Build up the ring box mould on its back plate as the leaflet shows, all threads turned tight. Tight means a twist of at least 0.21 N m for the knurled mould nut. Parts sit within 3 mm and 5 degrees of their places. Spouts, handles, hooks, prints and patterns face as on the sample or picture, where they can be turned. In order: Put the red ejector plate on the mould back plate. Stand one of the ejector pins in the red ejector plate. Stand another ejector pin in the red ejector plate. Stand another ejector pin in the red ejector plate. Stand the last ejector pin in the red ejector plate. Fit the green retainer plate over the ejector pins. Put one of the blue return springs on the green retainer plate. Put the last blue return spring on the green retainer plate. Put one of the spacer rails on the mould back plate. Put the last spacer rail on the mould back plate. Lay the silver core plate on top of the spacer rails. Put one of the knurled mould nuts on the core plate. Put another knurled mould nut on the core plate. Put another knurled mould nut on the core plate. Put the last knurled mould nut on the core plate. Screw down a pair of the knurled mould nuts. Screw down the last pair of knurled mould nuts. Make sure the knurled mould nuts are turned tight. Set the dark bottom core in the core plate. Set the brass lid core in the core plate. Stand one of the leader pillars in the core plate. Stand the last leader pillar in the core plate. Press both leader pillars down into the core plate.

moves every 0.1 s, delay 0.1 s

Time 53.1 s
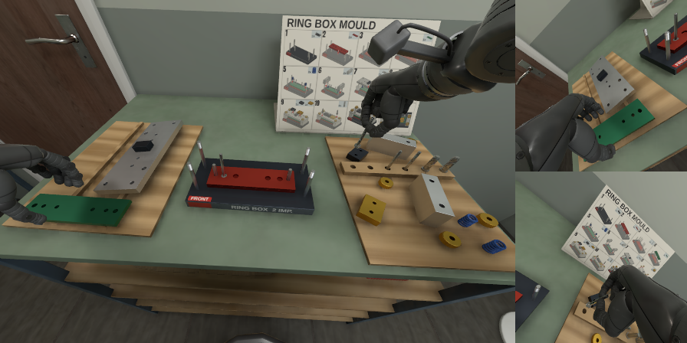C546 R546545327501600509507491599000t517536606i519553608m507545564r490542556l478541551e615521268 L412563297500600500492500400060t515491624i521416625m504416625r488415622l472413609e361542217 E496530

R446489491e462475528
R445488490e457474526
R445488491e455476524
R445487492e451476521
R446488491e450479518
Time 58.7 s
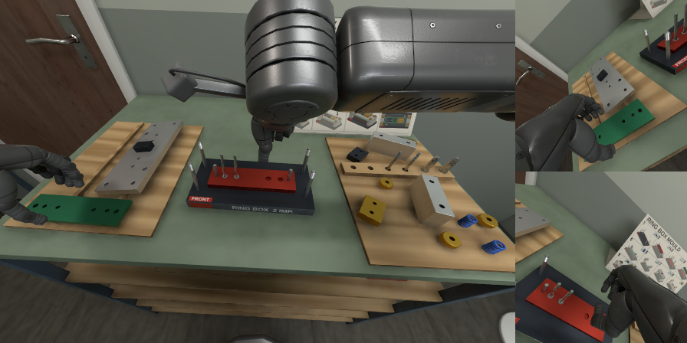C546 R507554322500600509507491599010t517529606i517565608m506543574r490540566l478540558e588511286 L413563298501600500492501400060t515491624i521416625m504416625r488415622l472413609e361542217 E496530

R556500506
R556501506l500499501
R557500506
R556500506
R556500506e537519467
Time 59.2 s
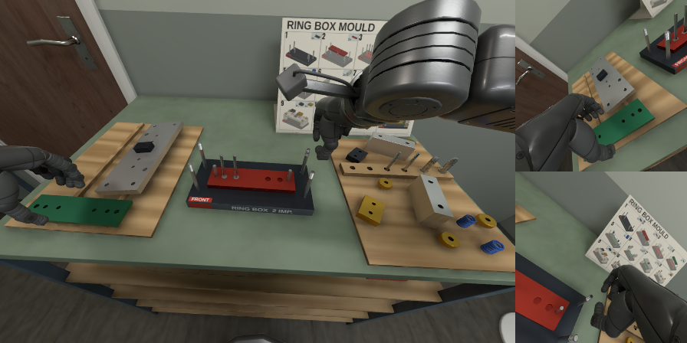C546 R535555325500600509507491599010t517529606i517565608m506543574r490540566l478539560e611521273 L412564298501600500492500400060t515491624i521416625m504416625r488415622l472413609e361542217 E496530

R556500506e535518464
R556500505
R555500505
R555500506
R554501506
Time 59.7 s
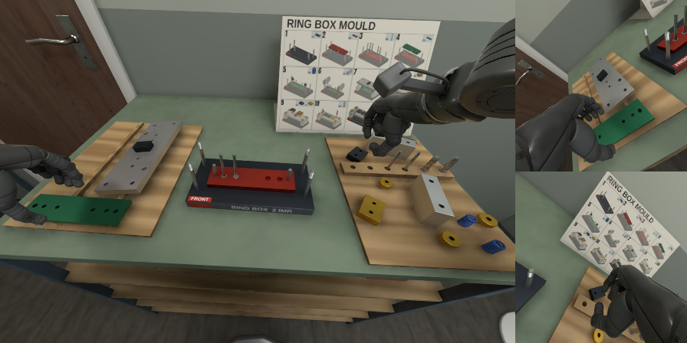C546 R563555328500600509507491599010t517529606i517565608m506543574r490540566l478539560e626531256 L412563298500600501492501400060t515491624i521416625m504416625r488415622l472413609e361542217 E496530

R546505505
R532511503
R517510501 L500499499
R506506500
hold
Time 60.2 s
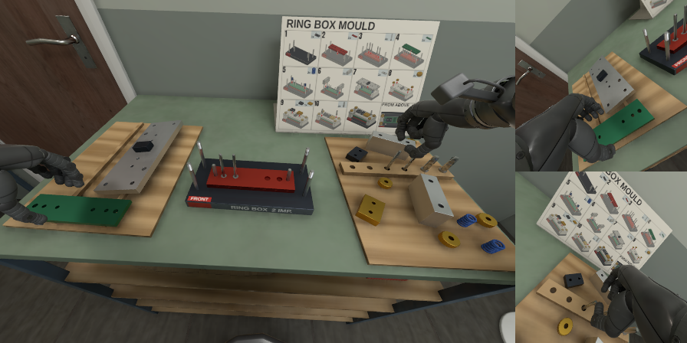C546 R580559330500600509507492599010t517529606i517565608m506543574r490540566l478539560e631537247 L412563298500600500492500400060t515491624i521416625m504416625r488415622l472413609e360542217 E496530

hold
hold
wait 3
R499498499
hold
hold
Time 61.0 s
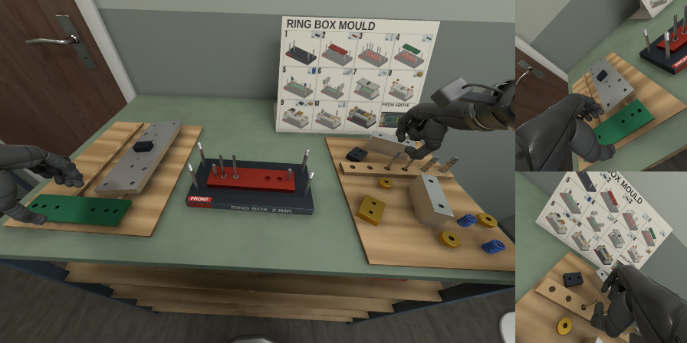C546 R579559330500600509507491599010t517529606i517565608m506543574r490540566l478539560e630537247 L412563298500600500492500400060t515491624i521416625m504416625r488415622l472413609e360542217 E496530

hold
R500506499
R500513499
R500518499
R500516499
R500512499
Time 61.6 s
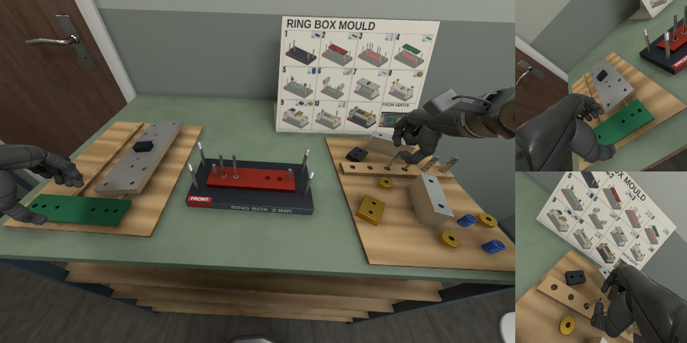C546 R579564330500600508507492599010t517529606i517565608m506543574r490540566l478539560e631539246 L412563298500600500492500400060t515491624i521416625m504416625r488415622l472413609e360542217 E496530

R500508499
hold
hold
R500499499
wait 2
Rt500505500i501495500
hold
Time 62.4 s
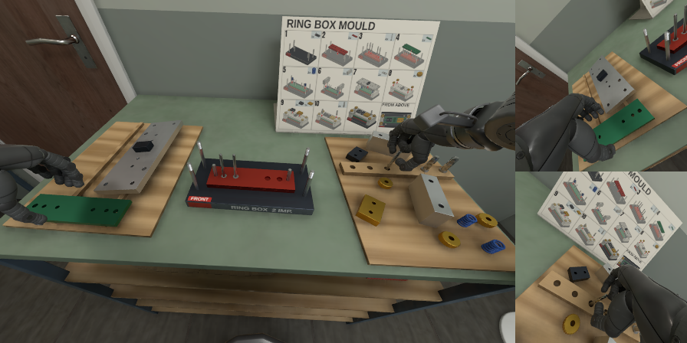C546 R579568330500600509507491599010t517529606i517565608m506543574r490540566l478539560e631540246 L412563298500600500492500400060t515491624i521416625m504416625r488415622l472413609e360542217 E496530

Ri501494500
Rt500502500i500494500
Ri500495500
Rt500501500i501494500
Rt500503500i501494499
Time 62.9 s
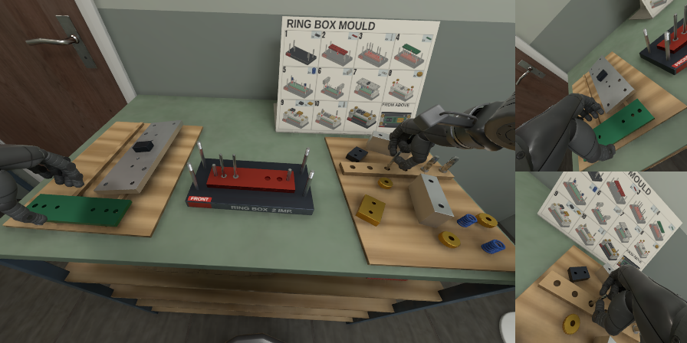C546 R579568330500600509507491599000t517535607i519555609m506543574r490540566l478539560e631540246 L412563298500600500492500400060t515491624i521416625m504416625r488415622l472413609e360542217 E496530

Rt500503500
Rt500500499i500499499
Rt500502498i500497498m500500499r500501499l501501499
Rt501505496i501495496m500500497r500500497l501500497
Rt501506497i501494496
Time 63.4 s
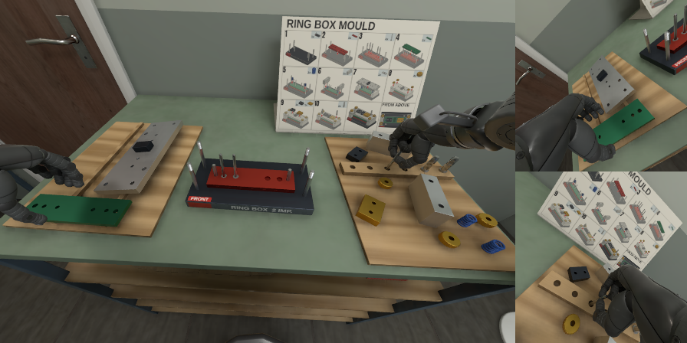C546 R579568330500600509507491599000t517536606i519552608m506544573r490540565l479539559e631540246 L412563298500600500492500400060t515491624i521416625m504416625r488415622l472413609e360542217 E496530

Rt501506498i501494497m500500497r500500497l501500497
Rt501506498m500500497r500500497l501501497
Rm500500497r500500497
Rt501506497m500500497r500500497l500500498
Rm500500497r500500497l500500498
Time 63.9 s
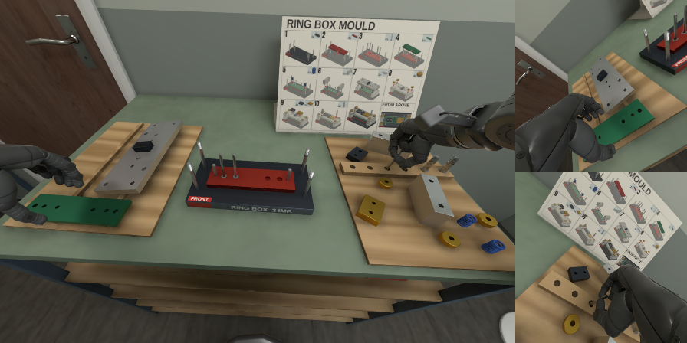C546 R579568330500600509507491599000t518536606i519552608m506544569r490540561l479540555e631540246 L412563298500600500492500400060t515491624i521416625m504416625r488415622l472413609e360542217 E496530

R500497499
R498487499m500500497r500501498l500501498e498494503
R494476498e495489506
R480469496e492484514
R465471493m500501498r500501499l500501499e488480523
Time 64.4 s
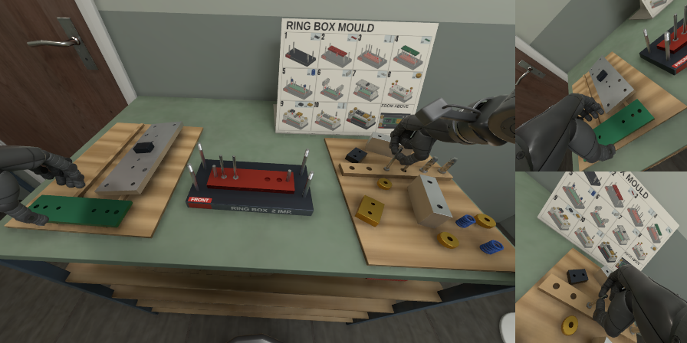C546 R577563331500600509507491599000t518536606i519552608m506544565r490540558l479541552e630537249 L412564298500600500492500400060t515491624i521416625m504416625r488415622l472413609e360542218 E496530

R453474492e483477530
R449477491e479475532
R447480489r500501499e475474533
R447481489e471471532
R447482490e467470531
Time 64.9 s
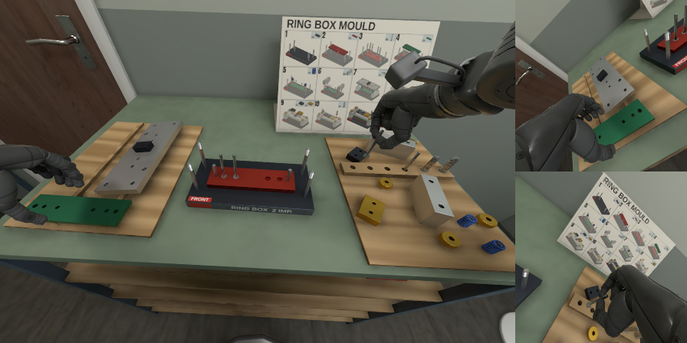C546 R554550326501600509507491599000t518536606i519552608m506545563r490542557l478541551e619524264 L412563298500600500492501400060t515491624i521416625m504416625r488415622l472413609e361542217 E496530

R446481490r499501499e463470530
R447482490e460472528
R448481490e458473525
R448481490e455473522
R448483490e454475519
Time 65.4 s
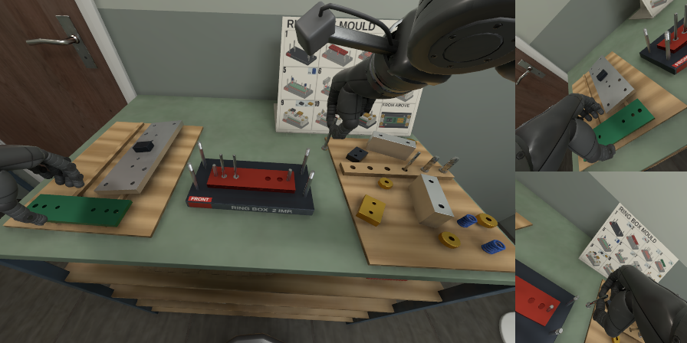C546 R524541321501600509507491599000t518536606i519552608m506545563r490543556l478541551e600509277 L412564298500600500492500400060t515491624i521416625m504416625r488415622l472413609e361542217 E496530

R449493491e454480517
R454506491
R469527494
R486541497
R498544499
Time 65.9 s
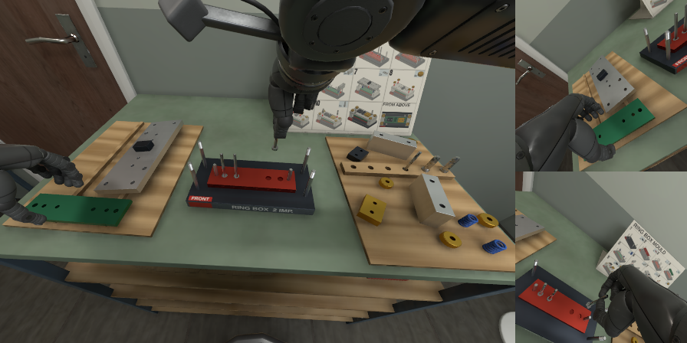C546 R506545318501600509507491599000t518536606i519552608m506545563r490543556l478541551e584506285 L412563297501600500492501400060t515491624i521416625m504416625r488415622l472413609e361542217 E496530

R502534499e501512507
R502522499
R501513498
R500506499
hold
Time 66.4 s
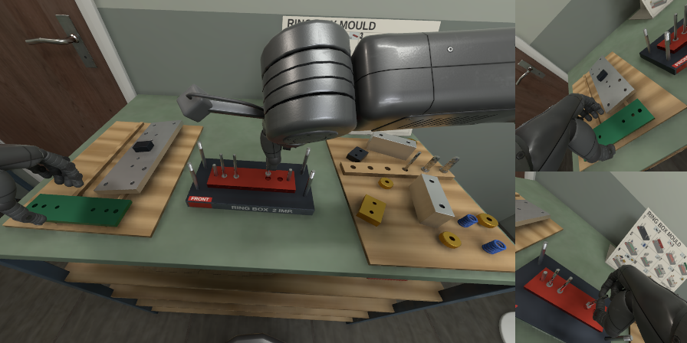C546 R505559318500600509507491599000t518536606i519552608m506545563r490543556l478541551e583510288 L412563297500600501492501400060t515491624i521416625m504416625r488415622l472413609e361542217 E496530

hold
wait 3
R502499499
R503499499
hold
hold
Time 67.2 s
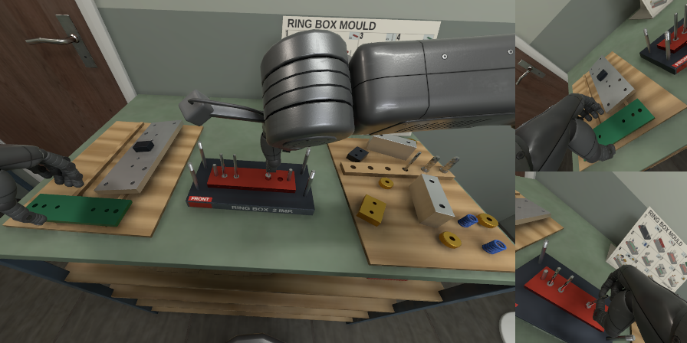C546 R506559318500600509507491599000t518536606i519552608m506545563r490543556l478541551e584510288 L412563297500600500492500400060t515491624i521416625m504416625r488415622l472413609e361542217 E496530

hold
R501501500
R501503500
R501503500
R501502499
R501502499
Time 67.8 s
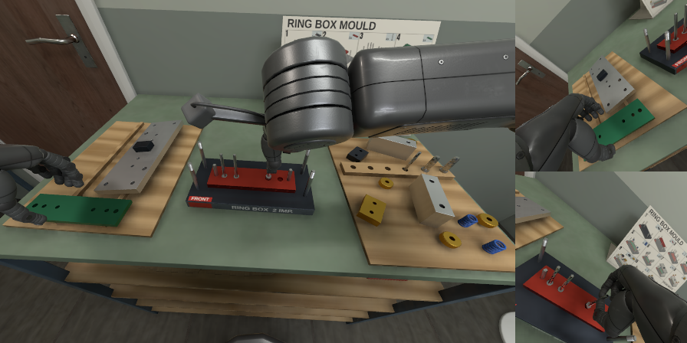C546 R506560318500600509507491599000t518536606i519552608m506545563r490543556l478541551e584511288 L412563297500600500492500400060t515491624i521416625m504416625r488415622l472413609e361542217 E496530

R501502499
R501502499
hold
R501501499
hold
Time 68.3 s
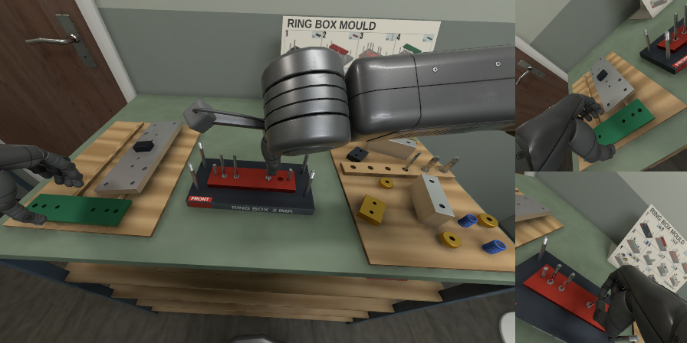C546 R506562318500600509507491599000t518536606i519552608m506545563r490543556l478541551e584511288 L412563297500600500492500400060t515491624i521416625m504416625r488415622l472413609e361542217 E496530

hold
hold
Rt500505498i501495497
Rt500502499i500498499
Rt500499500i500501500
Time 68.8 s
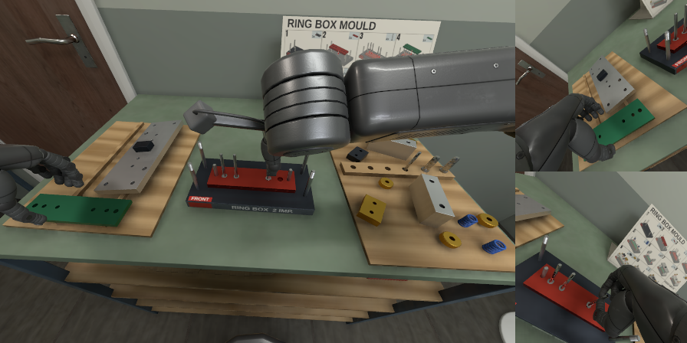C546 R506562318500600509507491599000t517536606i519552608m506545563r490543556l478541551e584512288 L412563297500600500492500400060t515491624i521416625m504416625r488415622l472413609e361542217 E496530

Rt500498500
Rt500498500i500502500
Rt500497500i499503500
Rt500494501i499507500m500500502r500499501l500499501
Rt500493501i499510499m500499506r501497503l500499504
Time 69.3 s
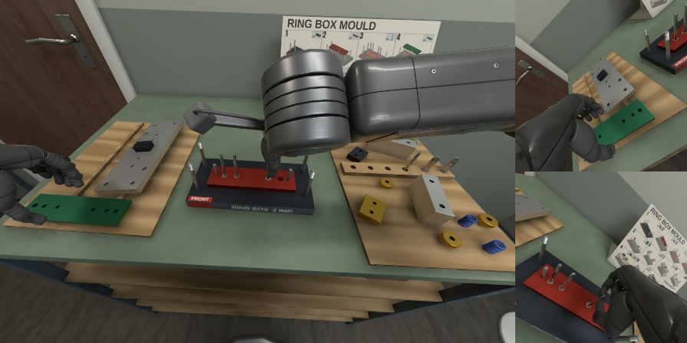C546 R506562318500600509507491599004t517531606i518557608m506545563r490542556l478541551e584512288 L412563297500600500492500400060t515491624i521416625m504416625r488415622l472413609e361542217 E496530

Rt500497500r500498506l500499503
Rt500501500m500500506l501499506
R501497499m500500506r500500503l501499504
R501487499r500500502l501499504
R504476499r500500502l500500502
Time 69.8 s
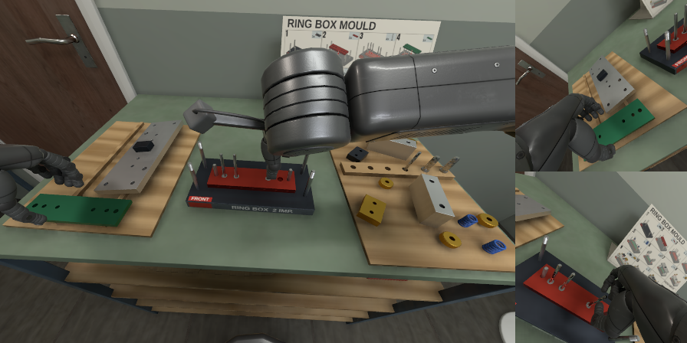C546 R506560318500600509507491599009t517529607i518565607m507544573r490540562l479539558e584511288 L412563297500600500492500400060t515491624i521416625m504416625r488415622l472413609e361542217 E496530

R518471501500497500500r500500502
R534474504500494500500r500500502l500500501
R550486506500492500500r500500502e551512475
R556497507500490500500e558521470
R559504507500489500500e557528466
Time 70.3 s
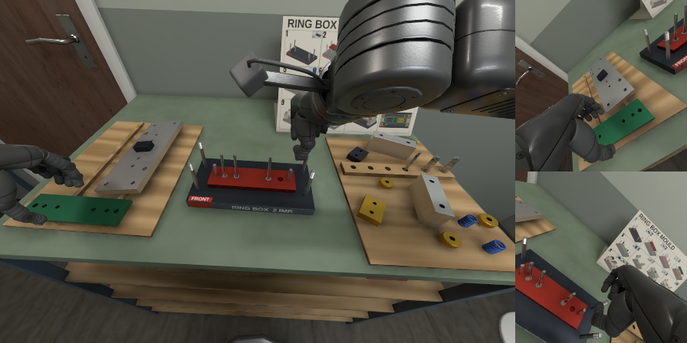C546 R523552320500600509496491600009t517530607i518565607m507544574r490540566l478539560e602514278 L412563297501600500492501400060t515491624i521416625m504416625r488415622l472413609e361542217 E496530

R559506508500489500500e553532463
R559506508500490500500
R559506508500490500500
R558505507501490500500
R559505507501490499500
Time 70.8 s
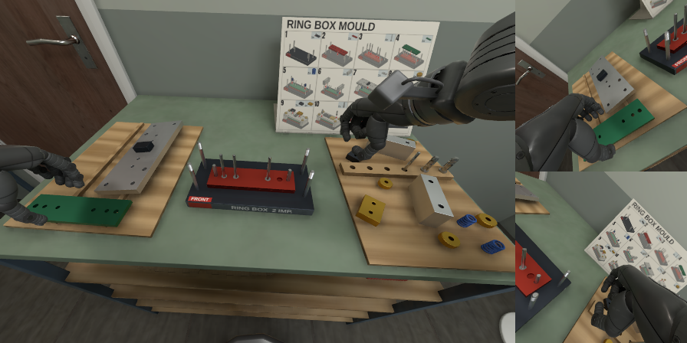C546 R554555325498600509477491597009t517530607i518565607m507544574r490540566l478539560e624530258 L412564298501600500492500400060t515491624i521416625m504416625r488415622l472413609e361542217 E496530

R558505507500489499500m500500501
R558505508500489500500
R557505508500490500500
R556505508500490499500
R546504506500491499500
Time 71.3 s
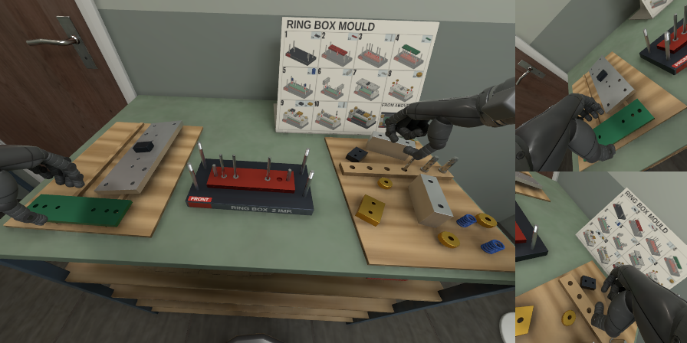C546 R580558329496600508462491592009t517530607i518565607m507544574r490540566l478539560e632541243 L412564298500600500492501400060t515491624i521416625m504416625r488415622l472413609e360542217 E496530

R534503504501493500500
R518501501
R507499500
R500499499500500499500
R499499499
